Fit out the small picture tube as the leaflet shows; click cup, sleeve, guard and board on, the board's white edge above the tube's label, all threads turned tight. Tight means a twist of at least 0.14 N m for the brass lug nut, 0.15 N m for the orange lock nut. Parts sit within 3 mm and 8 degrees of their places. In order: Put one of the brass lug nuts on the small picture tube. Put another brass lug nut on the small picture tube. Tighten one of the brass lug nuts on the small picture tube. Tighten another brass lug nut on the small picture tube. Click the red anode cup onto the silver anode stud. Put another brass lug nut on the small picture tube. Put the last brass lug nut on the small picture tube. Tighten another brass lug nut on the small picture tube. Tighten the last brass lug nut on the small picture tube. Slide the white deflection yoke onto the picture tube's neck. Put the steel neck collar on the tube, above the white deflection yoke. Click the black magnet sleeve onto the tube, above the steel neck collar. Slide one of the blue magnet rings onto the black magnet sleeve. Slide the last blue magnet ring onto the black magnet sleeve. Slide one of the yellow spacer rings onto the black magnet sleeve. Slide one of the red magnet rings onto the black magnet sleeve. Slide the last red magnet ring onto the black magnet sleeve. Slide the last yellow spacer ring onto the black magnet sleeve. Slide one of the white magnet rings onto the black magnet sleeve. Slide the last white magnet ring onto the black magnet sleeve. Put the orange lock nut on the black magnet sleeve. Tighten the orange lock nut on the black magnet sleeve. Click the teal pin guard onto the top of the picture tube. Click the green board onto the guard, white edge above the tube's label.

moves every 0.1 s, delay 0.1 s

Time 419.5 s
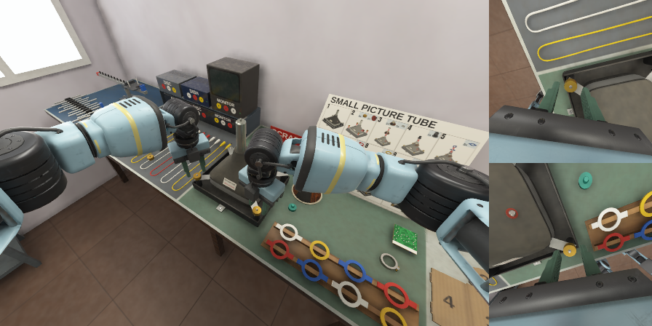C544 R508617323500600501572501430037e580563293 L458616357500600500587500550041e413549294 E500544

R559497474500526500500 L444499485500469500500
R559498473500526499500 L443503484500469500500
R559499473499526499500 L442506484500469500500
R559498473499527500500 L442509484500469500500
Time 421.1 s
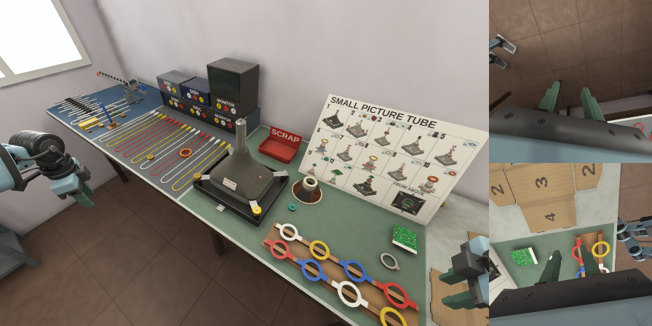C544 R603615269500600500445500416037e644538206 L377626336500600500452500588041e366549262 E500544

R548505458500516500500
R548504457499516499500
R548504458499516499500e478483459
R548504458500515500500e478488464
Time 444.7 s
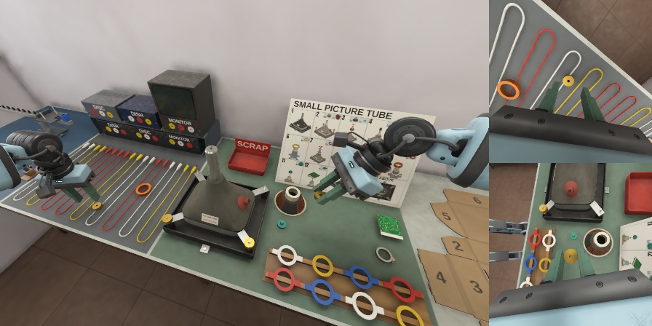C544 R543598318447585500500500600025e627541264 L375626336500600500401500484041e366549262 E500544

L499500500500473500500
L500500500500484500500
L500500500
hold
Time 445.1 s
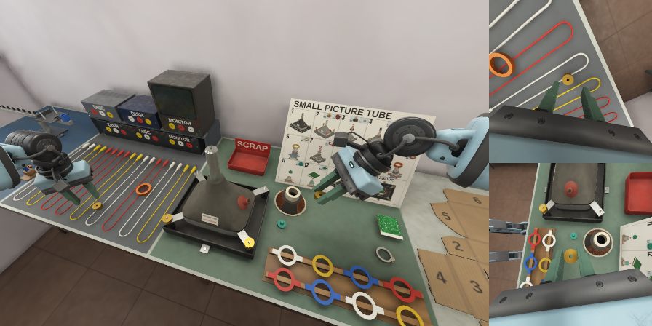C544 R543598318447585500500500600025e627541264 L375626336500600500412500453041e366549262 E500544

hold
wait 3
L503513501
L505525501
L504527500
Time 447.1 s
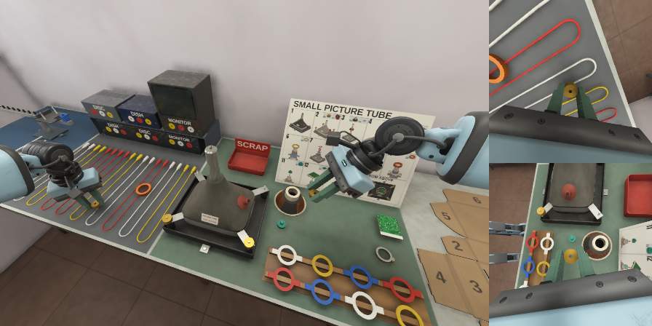C544 R538600322447585500500500600025e625541267 L377631337500600501415500447024e368553264 E500544

R450520536 L548483517499471500500
R449520538 L558488521500469500500
R450520536500500501500 L559489521500468500500
R458519529 L558488520500467499500
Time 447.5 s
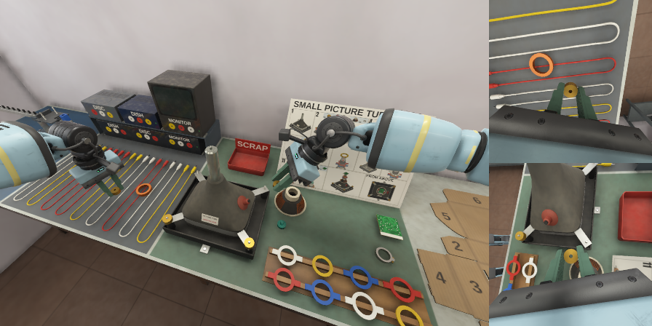C544 R517609337447585499499501600025e605546285 L398624344500600500444500417024e373549271 E500544

R471518520 L558488520500467499500
R486511511 L558488520500468500500e536494528
R496503504 L559488521500468500500e541494529
L558488521501468500500
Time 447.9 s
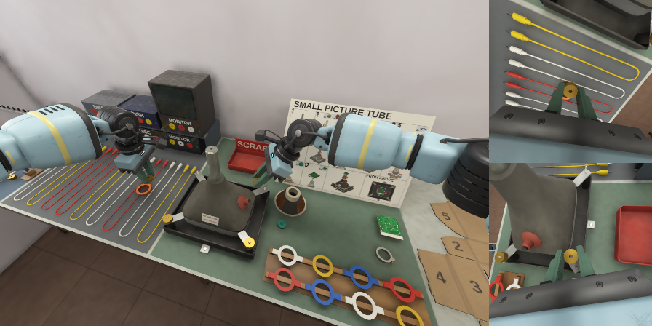C544 R506615345447585499499500600025e590552292 L423619353500600500490500401024e388547283 E500544

L557490520501468500500
L557489520500468500500
L554491519500469500500
L544498515500474500500
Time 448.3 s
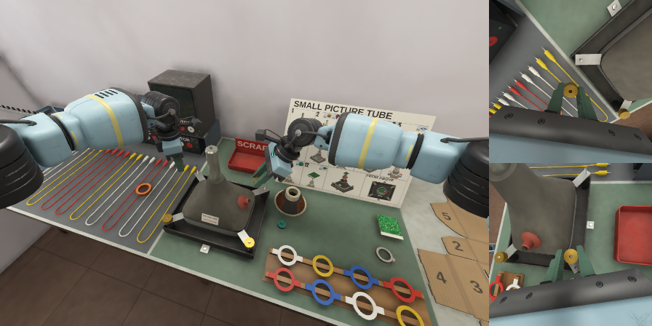C544 R506615345447585500499500600025e590551292 L449614361500600500537500407024e408546293 E500544

L531506511501481500500
L515506506501490500500
L504502502
L500500500500499499500
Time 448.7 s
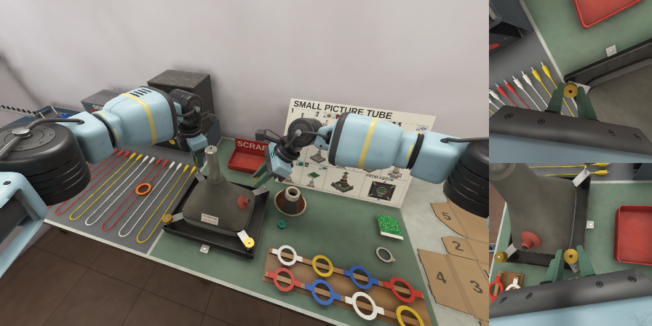C544 R506615345447585500499500600025e590551292 L460615365500600500558500419024e424548297 E500544

hold
hold
hold
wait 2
R511506501e505499498 L497507494
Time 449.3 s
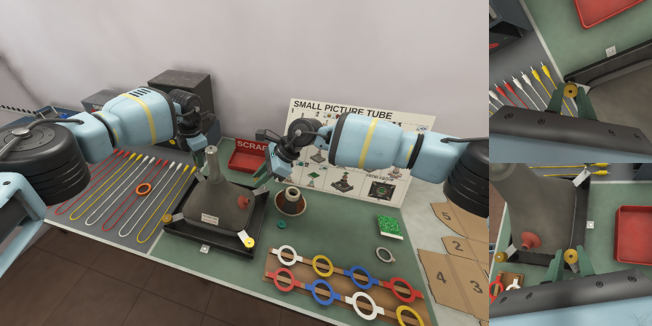C544 R506615345447585500499500600025e590551292 L460615365501600500559500419024e424548297 E500544

R520513501 L494513490500500501500
R516515501 L495515492
R507514500 L499513497
R502512500500500499500 L500511499
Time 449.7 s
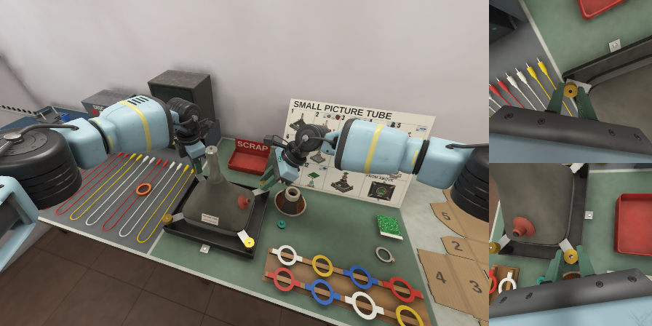C544 R512620345447585500500500600025e593553291 L458620362500600500559500419024e420550296 E500544

R500511500 L500509500
R500506500
hold
hold
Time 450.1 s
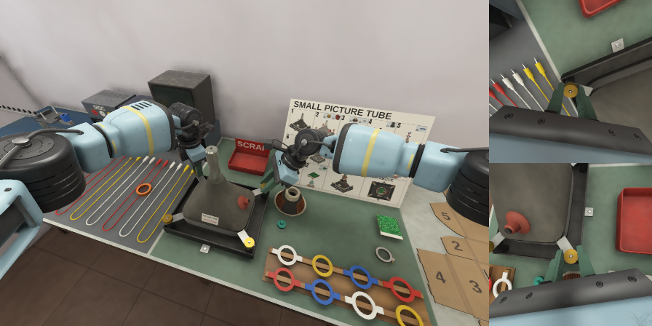C544 R512623345447585500499500600025e593555291 L458623362500600500559500419024e421552296 E500544

hold
R500502500500500500510
R500501500500500497508
R501501500500500481500
R503500500501498464500
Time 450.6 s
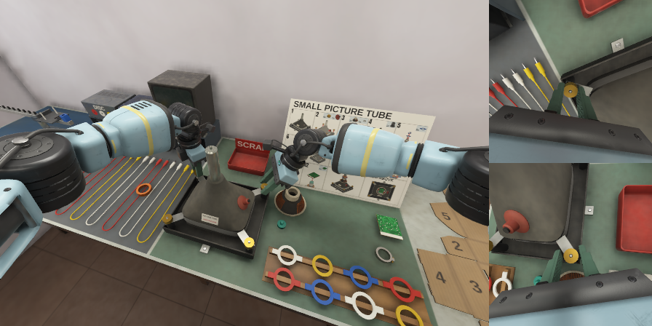C544 R513623345452588499500500600033e592555291 L458623362500600500559500419024e420552296 E500544

R504499500503488462500
R504498500504475470500
R503499501504460483500
R501500501503449495500
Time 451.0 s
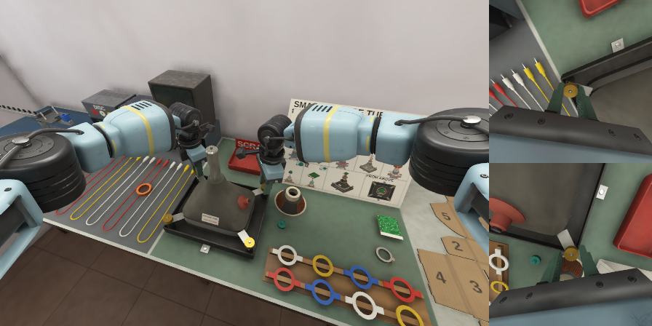C544 R514623345498600500473500596033e573543297 L459623362500600500559500419024e421552296 E500544

R501501500501444500500e501500500
R500501500500443500500
R499501500500443500500
R500501500500443501500
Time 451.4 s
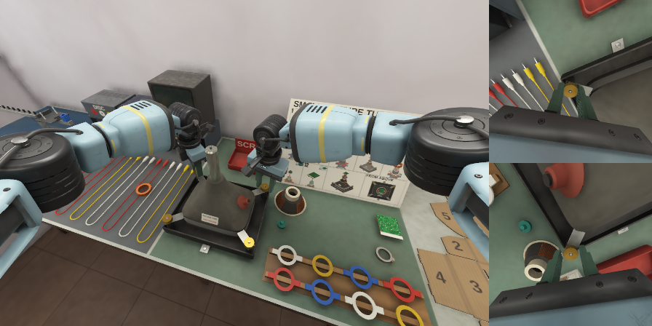C544 R514623345500600501410500544033e570543297 L458623362500600500559500419024e421552296 E500544

R501501500500444501500
R500501500500446500500
R500501500500453500500
R499501501500463500484
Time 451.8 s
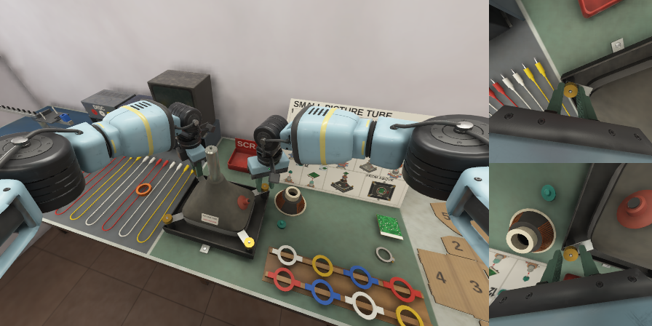C544 R514623345500600500407500464033e572546297 L458623362500600500559500419024e421552296 E500544

R500501501500479500500
hold
hold
hold
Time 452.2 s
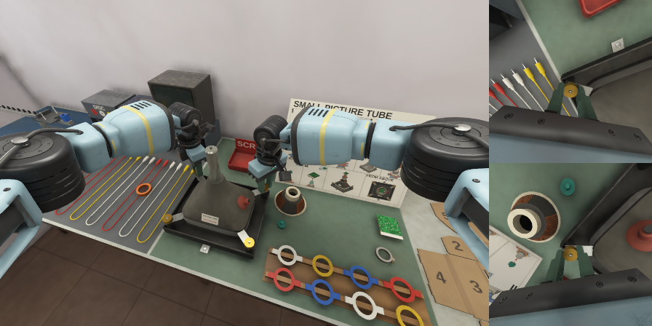C544 R514624345500600500419500441024e572547297 L458623362500600500559500419024e421552296 E500544

hold
R500500500500524500500e499495500 L500501500500524500492
R500500500500548500500 L500501500500548500500
R500500500500556499500 L500500500500556500504
R500500500500557499500 L500500501500557500500
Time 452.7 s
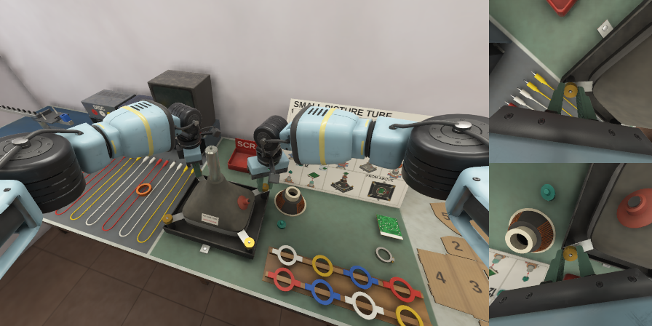C544 R514624345500600501401500483024e571546297 L458623362500600500517500401023e421552296 E500544

R500500500500557500500 L500500501500557500500
R500500500500557500500e499494500 L500500501500557500500
R500500500499557500500 L500500501500557500500
R500500500499557499500 L500500501500558500500
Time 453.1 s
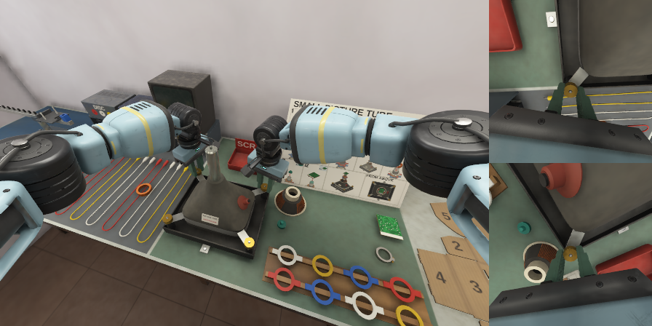C544 R514624345500600501423500564023e571544297 L458623362500600500436500423023e420552296 E500544

R500500500499557499500 L500500501500558500500
R500500500500557499500 L500500501500557500500
R500500499499557499500e497494500 L500500501500557500500
R500500499499557499500 L500501501500557500500
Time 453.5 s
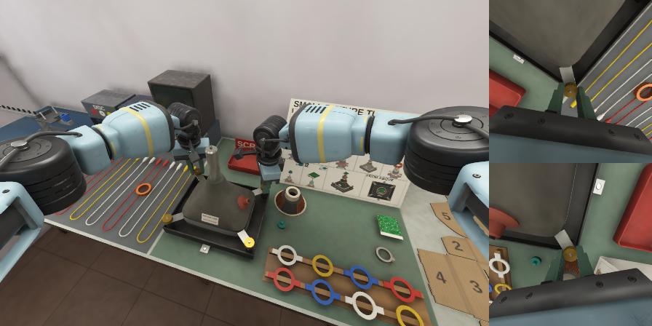C544 R514624345500600501498499600023e570543297 L458623362501600500400501499023e420553296 E500544

R500501499499557499500 L500501501500557500500
R500501499499557499500 L500501501500557500500
R500501499499557499500e495494500 L500501501500557500500
R500501499499557499500 L500501501501557500500
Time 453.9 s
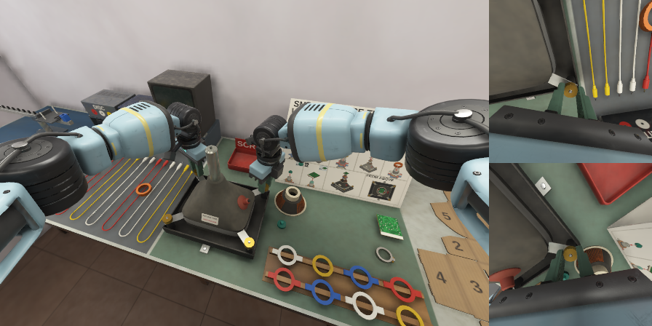C544 R514624345500600501574500567023e569541297 L458623362500600499434501575023e420553296 E500544

R500501499499557500500 L501501501501558500500
R500501498499557500500 L501501501500558500500
R500501498499558500500 L501501501500557500500
R499501498498557500500e494493500 L500501500500557500500
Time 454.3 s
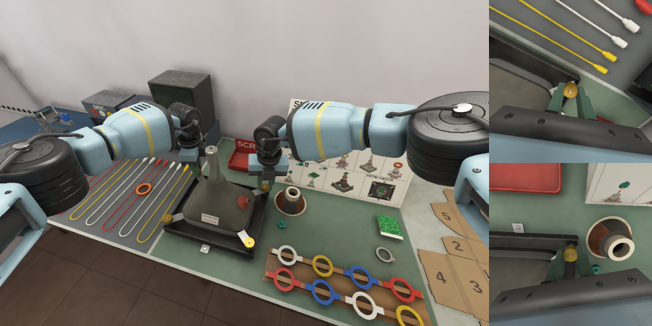C544 R515624345500600501599500487023e568538297 L458623362500600499515501599023e421554296 E500544

R499501498498557500500 L500501500500557500500
R499501498499557499500 L500501500500557500500
R499501498499557499500 L500501500500557500500
R499501498499557500500 L500501500500558500500e501497500
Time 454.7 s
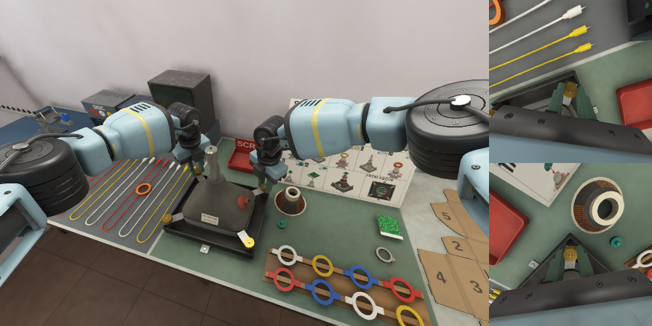C544 R515624345500600501554501416023e565535297 L458623362500600500584500554023e420554296 E500544

R499501498499557500500 L500501500500558500500
R499501498498552499510 L500501500500553500510
R499501499498531500500 L500501500500531500500
R499501500499505500500 L500501500500505500500
